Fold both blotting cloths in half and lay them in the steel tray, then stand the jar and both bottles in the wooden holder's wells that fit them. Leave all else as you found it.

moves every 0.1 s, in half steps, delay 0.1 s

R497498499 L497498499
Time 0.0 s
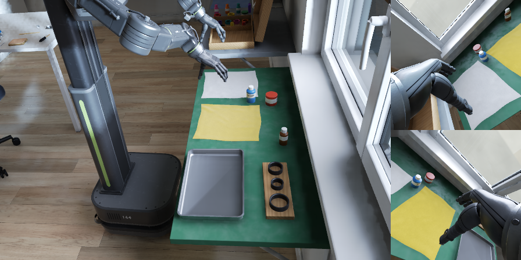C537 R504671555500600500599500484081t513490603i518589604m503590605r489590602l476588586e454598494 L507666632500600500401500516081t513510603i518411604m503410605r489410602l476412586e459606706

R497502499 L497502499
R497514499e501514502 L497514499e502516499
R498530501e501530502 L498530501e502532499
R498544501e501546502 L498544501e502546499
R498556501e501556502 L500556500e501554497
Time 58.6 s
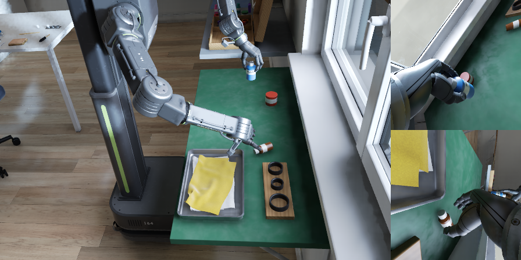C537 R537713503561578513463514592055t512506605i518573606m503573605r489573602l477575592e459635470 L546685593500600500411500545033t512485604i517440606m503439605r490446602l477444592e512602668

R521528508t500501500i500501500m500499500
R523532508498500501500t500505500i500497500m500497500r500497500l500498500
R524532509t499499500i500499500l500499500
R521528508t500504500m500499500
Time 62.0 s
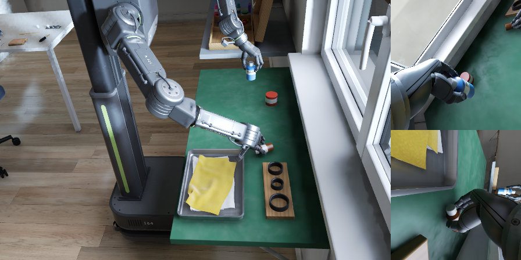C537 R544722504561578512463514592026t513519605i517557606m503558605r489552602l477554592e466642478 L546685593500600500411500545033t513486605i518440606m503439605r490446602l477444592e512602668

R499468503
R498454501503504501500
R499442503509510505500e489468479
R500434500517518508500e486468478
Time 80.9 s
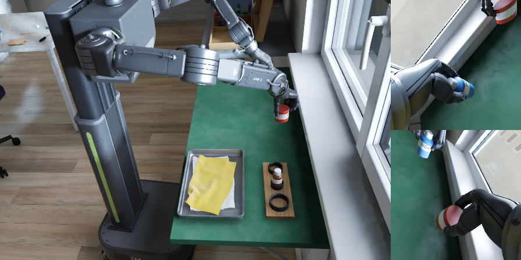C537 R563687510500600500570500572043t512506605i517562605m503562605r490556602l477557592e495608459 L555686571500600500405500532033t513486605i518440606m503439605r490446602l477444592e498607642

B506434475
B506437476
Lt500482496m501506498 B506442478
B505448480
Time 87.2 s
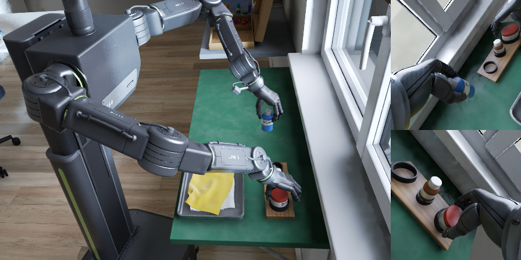C537 R549712438500600500599500511065t512500604i518578606m504578606r489579602l477580590e472628401 L549686504500600500411500545033t513486605i518440606m504439606r490446602l477444592e502607577

R493452499e497482477 L502506454500506500500
R484422494e490464456 L506512421500512500500
R468408486500502500500 L508516401502514499500
R444408476500506500500 L507522390502516499500
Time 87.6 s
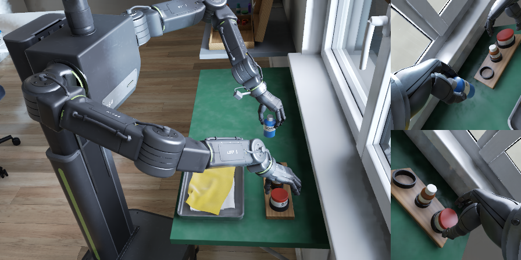C537 R548703438501600500599499511065t512500604i518578606m504578606r489579602l477580590e471624397 L550688495499600500413500549033t513486605i518440606m504439606r490446602l477444592e506607571

R419422469501508502500 L506528393499516498500
R401440462501510502500 L504542413499514498500
R391452459501510502500e438466422 L502556438499510498500e521538432
R391468459501512502500e437474429 L499558468e512536451
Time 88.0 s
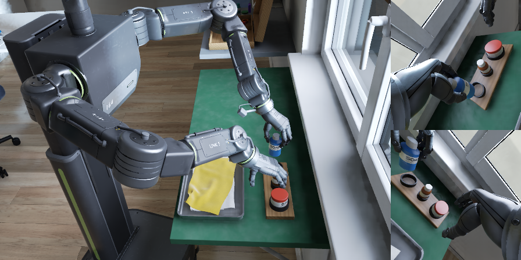C537 R534690432501600500600499506065t512500604i518578606m504578606r489579602l477580590e464616382 L552694477500600501418499557033t513486605i518440606m504439606r490446602l477444592e514611555

R399484463501510502500 L498552486
R425514473 L498534496
R457536486500504504500
R481536495
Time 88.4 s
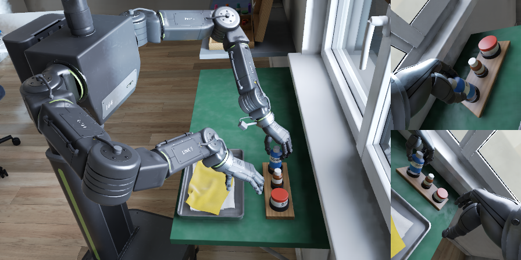C537 R519688426501600500600499501065t512500604i518578606m504578606r489579602l477580590e452613371 L552702474500600500418500558033t513486605i518440606m504439606r490446602l477444592e516617549

L499500503
R498504501500500500500
hold
hold
hold
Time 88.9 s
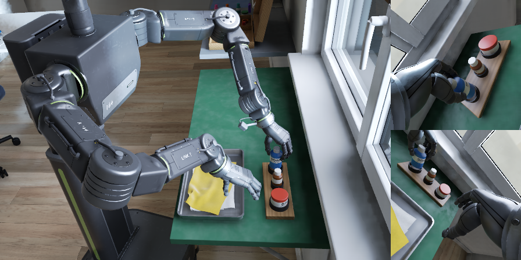C537 R517692426500600500600500500065t512500604i518578606m504578606r489579602l477580590e452616371 L552703474500600500418500558033t513486605i518440606m504439606r490446602l477444592e516618549

hold
R498500501
hold
R498500501
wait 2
L499500503t501481496i499511498m500506498
L500504504
L502506506
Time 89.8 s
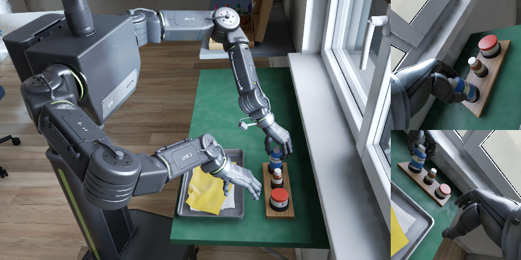C537 R518692426500600500600500500065t512500604i518578606m504578606r489579602l477580590e452616371 L552703474500600500418500558033t513486605i518440606m504439606r490446602l477444592e516618549

L502510504
L498510501
L497512499
L497512499
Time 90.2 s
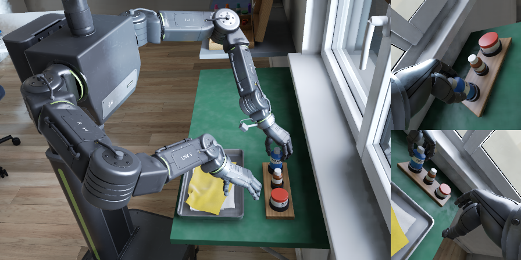C537 R518692426500600500600500500065t512500604i518578606m504578606r489579602l477580590e452616371 L553705475500600500418500558033t513485605i518440606m504439606r490446602l477444592e515619549

L498512501
L498512501
L498510501
L497510499
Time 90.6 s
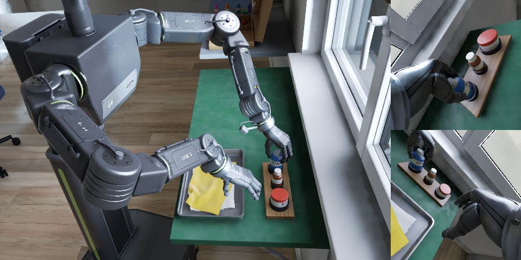C537 R518692426500600500600500500065t512500604i518578606m504578606r489579602l477580590e452616371 L553707475500600500418500558033t513485605i518440606m504439606r490446602l477444592e515621548

L497510499
L498508501
hold
hold
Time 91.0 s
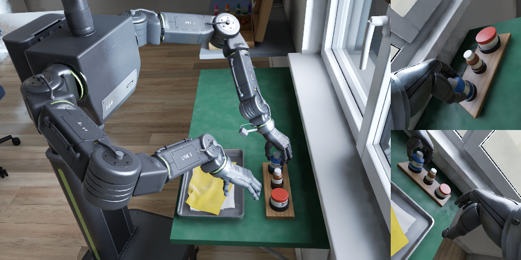C537 R518692426500600500600500500065t512500604i518578606m504578606r489579602l477580590e452616371 L552709475500600500419500558033t513486605i518440606m504439606r490446602l477444592e515622548

L498500501
hold
Lt501486498i500508498m500504499
Lt500496500i500502500m500501500
Lt500501500i500499500m500499500r500499500l500499500
Lt500501500i500498500m500499500r500498500l500498500
